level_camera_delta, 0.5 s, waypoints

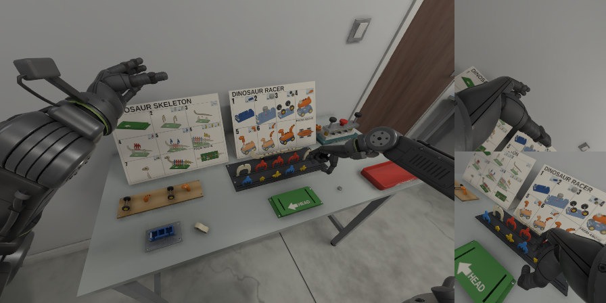R 317 460 414, -27 95 -15, -50 0 87, 18, tips 14 18 91, 14 59 92, 6 37 63, -8 33 56, -18 32 50. L -143 107 337, 74 -11 67, 67 -2 -74, 81, tips 13 10 103, 18 -89 104, 3 -89 105, -11 -90 102, -24 -88 86. Base. Camera 575, 0 68 74, 100 0 0

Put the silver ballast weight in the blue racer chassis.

R655586501500506499496t500502500i500499500m500499500r500500500l501500499 L500500500500500500500 B500500500
